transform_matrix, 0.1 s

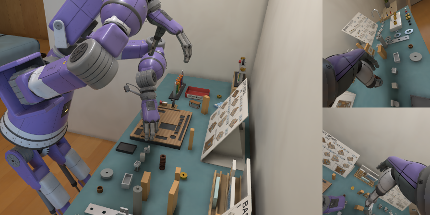R 462 -26 1305, 0 0 -100, 100 0 0, 96, tips 15 -12 123, 21 106 124, 4 106 125, -13 107 122. L 383 29 952, -1 1 -100, -52 86 1, 37, tips 15 -21 124, 24 -74 125, 7 -73 125, -10 -40 66. Base. Camera 639 -825 1552, -21 86 -47, 96 26 6
right matrix: 0.000 1.000 0.000 0.462 1.000 0.000 0.000 -0.026 0.000 0.000 -1.000 1.305; gripper: 0.096; thumb: 0.015 -0.012 0.123; index: 0.021 0.106 0.124; middle: 0.004 0.106 0.125; ring: -0.013 0.107 0.122
left matrix: -0.856 -0.517 -0.007 0.383 -0.517 0.856 0.008 0.029 0.002 0.010 -1.000 0.952; gripper: 0.037; thumb: 0.015 -0.021 0.124; index: 0.024 -0.074 0.125; middle: 0.007 -0.073 0.125; ring: -0.010 -0.040 0.066
base: 0.000 0.000 0.000

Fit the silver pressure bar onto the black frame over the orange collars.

right matrix: 0.000 1.000 0.000 0.462 1.000 0.000 0.001 -0.026 0.001 0.000 -1.000 1.304
left matrix: -0.914 -0.406 -0.005 0.385 -0.406 0.914 -0.001 -0.038 0.005 0.001 -1.000 0.954; index: 0.024 -0.073 0.125
